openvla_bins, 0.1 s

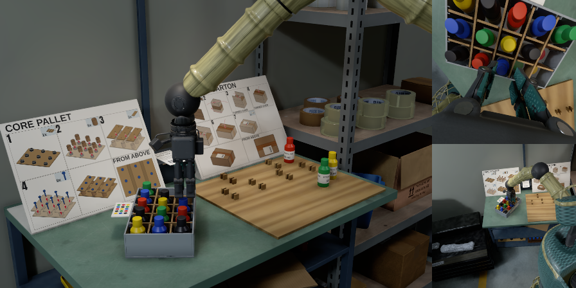R -79 111 1346, 1 94 33, -1 -33 94, 36. Base. Camera 670, 0 -94 -33

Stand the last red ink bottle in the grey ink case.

138 119 140 128 128 128 81 128 128 128
